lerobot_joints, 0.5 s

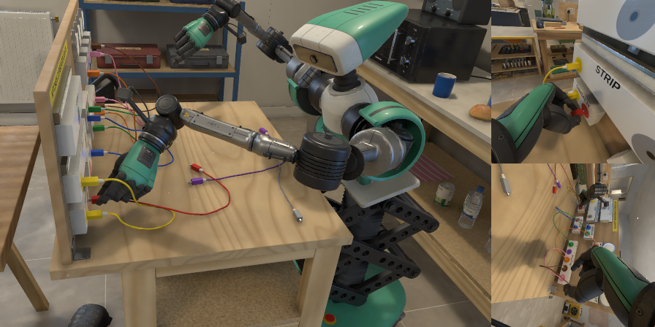R joints 148 79 -91 118 98 -64 -41, 555 -264 181, 66 -25 -71, 35 94 0, 18, tips 15 24 124, 15 70 125, 6 43 74, -10 40 66, -22 39 59. L joints 124 35 -98 77 48 -89 141, 769 268 61, 66 -4 -75, -7 -100 0, 1, tips 15 -36 124, 16 -59 125, 7 -45 63, -10 -43 56, -22 -42 51. Torso joints 88. Base. Camera 716 1015 569, -26 -83 -50, -96 25 9
{"right_j1.pos": 147.6, "right_j2.pos": 79.0, "right_j3.pos": -91.1, "right_j4.pos": 118.1, "right_j5.pos": 97.7, "right_j6.pos": -63.8, "right_j7.pos": -40.6, "right_grip.pos": 19, "right_thumb_x.pos": 14.8, "right_thumb_y.pos": 23.6, "right_thumb_z.pos": 124.2, "right_index_x.pos": 15.0, "right_index_y.pos": 70.3, "right_index_z.pos": 125.2, "right_middle_x.pos": 6.5, "right_middle_y.pos": 43.0, "right_middle_z.pos": 74.0, "right_ring_x.pos": -9.7, "right_ring_y.pos": 40.3, "right_ring_z.pos": 66.0, "right_little_x.pos": -21.7, "right_little_y.pos": 39.3, "right_little_z.pos": 59.3, "left_j1.pos": 124.5, "left_j2.pos": 35.5, "left_j3.pos": -97.8, "left_j4.pos": 77.4, "left_j5.pos": 47.6, "left_j6.pos": -88.8, "left_j7.pos": 141.1, "left_grip.pos": 1, "left_thumb_x.pos": 15.5, "left_thumb_y.pos": -36.0, "left_thumb_z.pos": 124.0, "left_index_x.pos": 15.7, "left_index_y.pos": -59.2, "left_index_z.pos": 124.9, "left_middle_x.pos": 6.9, "left_middle_y.pos": -44.7, "left_middle_z.pos": 62.7, "left_ring_x.pos": -10.0, "left_ring_y.pos": -43.3, "left_ring_z.pos": 56.0, "left_little_x.pos": -21.8, "left_little_y.pos": -41.6, "left_little_z.pos": 51.2, "t1.pos": 88.0, "forward.pos": 0.0, "left.pos": 0.0, "turn_left.pos": 0.0}

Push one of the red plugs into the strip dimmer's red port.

{"right_j1.pos": 147.5, "right_j2.pos": 78.9, "right_j3.pos": -91.2, "right_j4.pos": 117.8, "right_j5.pos": 97.7, "right_j6.pos": -63.7, "right_j7.pos": -40.7, "right_grip.pos": 19, "right_thumb_x.pos": 15.0, "right_thumb_y.pos": 23.6, "right_thumb_z.pos": 124.5, "right_index_x.pos": 15.1, "right_index_y.pos": 70.2, "right_index_z.pos": 125.1, "right_middle_x.pos": 6.4, "right_middle_y.pos": 43.3, "right_middle_z.pos": 73.6, "right_ring_x.pos": -9.8, "right_ring_y.pos": 40.2, "right_ring_z.pos": 65.3, "right_little_x.pos": -21.5, "right_little_y.pos": 39.3, "right_little_z.pos": 59.0, "left_j1.pos": 123.5, "left_j2.pos": 33.2, "left_j3.pos": -97.7, "left_j4.pos": 73.9, "left_j5.pos": 47.3, "left_j6.pos": -87.6, "left_j7.pos": 140.7, "left_grip.pos": 0, "left_thumb_x.pos": 20.7, "left_thumb_y.pos": -68.7, "left_thumb_z.pos": 107.5, "left_index_x.pos": 22.7, "left_index_y.pos": -26.9, "left_index_z.pos": 107.8, "left_middle_x.pos": 6.9, "left_middle_y.pos": -44.7, "left_middle_z.pos": 63.7, "left_ring_x.pos": -10.1, "left_ring_y.pos": -43.6, "left_ring_z.pos": 55.7, "left_little_x.pos": -21.1, "left_little_y.pos": -40.8, "left_little_z.pos": 51.8, "t1.pos": 87.9, "forward.pos": 0.0, "left.pos": 0.0, "turn_left.pos": 0.0}
